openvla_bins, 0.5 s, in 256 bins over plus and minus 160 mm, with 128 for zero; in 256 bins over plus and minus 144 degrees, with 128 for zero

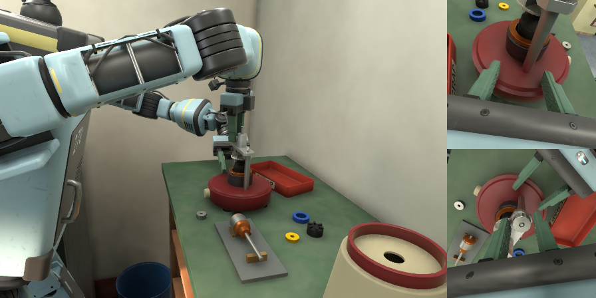R 34 -36 878, -3 95 30, 45 -26 85, 33. L 36 57 933, 14 70 -70, -98 2 -17, 60. Base. Camera 399, 3 -95 -30

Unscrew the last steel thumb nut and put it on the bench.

128 128 128 127 161 139 0 128 128 128 128 128 128 139 128 128 128
